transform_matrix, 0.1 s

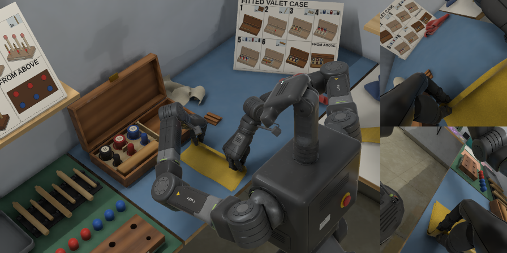R 338 -109 28, 0 0 -100, 2 100 0, 0, tips 14 36 124, 22 46 124, 7 47 125, -10 43 56, -22 42 51. L 534 -116 28, 0 1 -100, 2 100 1, 0, tips 16 -37 125, 26 -47 125, 7 -49 125, -10 -43 56, -22 -42 51. Base. Camera -484 926 1496, 51 -51 -69, -73 -68 -5
right matrix: -1.000 0.019 -0.001 0.338 0.019 1.000 -0.003 -0.109 0.001 -0.003 -1.000 0.028; gripper: 0.000; thumb: 0.014 0.036 0.124; index: 0.022 0.046 0.124; middle: 0.007 0.047 0.125; ring: -0.010 0.043 0.056; little: -0.022 0.042 0.051
left matrix: -1.000 0.019 0.004 0.534 0.019 1.000 0.008 -0.116 -0.004 0.008 -1.000 0.028; gripper: 0.000; thumb: 0.016 -0.037 0.125; index: 0.026 -0.047 0.125; middle: 0.007 -0.049 0.125; ring: -0.010 -0.043 0.056; little: -0.022 -0.042 0.051
base: 0.000 0.000 0.000

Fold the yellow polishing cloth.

right matrix: -1.000 0.019 -0.002 0.337 0.019 1.000 -0.003 -0.112 0.002 -0.004 -1.000 0.025; thumb: 0.018 0.066 0.111; index: 0.019 0.034 0.118; middle: 0.004 0.034 0.117; ring: -0.011 0.043 0.055
left matrix: -1.000 0.018 0.006 0.533 0.018 1.000 0.005 -0.120 -0.006 0.006 -1.000 0.025; thumb: 0.019 -0.070 0.110; index: 0.019 -0.034 0.118; middle: 0.004 -0.035 0.117; ring: -0.010 -0.042 0.056; little: -0.021 -0.041 0.051
